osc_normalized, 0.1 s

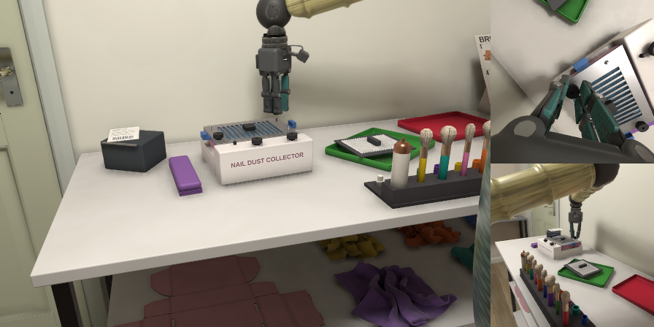R 835 -92 127, 0 0 -100, -43 90 0, 21. Base. Camera -50 513 387, 81 -46 -37, -51 -86 -4

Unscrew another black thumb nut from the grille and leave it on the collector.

[-0.036, 0.027, 0.010, 0.000, 0.000, -0.260, 0.66, 0.000, 0.000, 0.000]
